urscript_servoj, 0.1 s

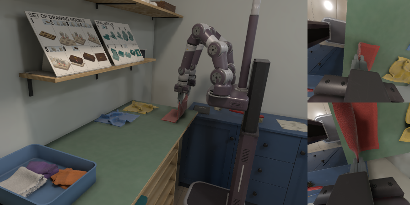R joints -5 13 27 125 -1 10 -85, 340 -163 1026, 6 0 -100, 100 2 6, 5. L joints -22 18 22 126 -1 11 114, 329 81 1024, 5 -2 -100, 100 2 5, 5. Torso joints 827. Base. Camera -75 1515 1463, 37 -88 -29, -91 -40 5
servoj([-0.0954, 0.2321, 0.4762, 2.1867, -0.0130, 0.1812, -1.4819]) # right
rq_move(242) # right
servoj([-0.3856, 0.3068, 0.3878, 2.2003, -0.0252, 0.1921, 1.9978]) # left
rq_move(243) # left
set_torso([0.827])
set_base([0.000, 0.000, 0.0000])

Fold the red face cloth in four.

servoj([-0.1014, 0.2540, 0.5104, 2.1993, -0.0123, 0.1321, -1.4768]) # right
rq_move(244) # right
servoj([-0.4005, 0.3310, 0.4185, 2.2103, 0.0038, 0.1477, 1.9816]) # left
rq_move(248) # left
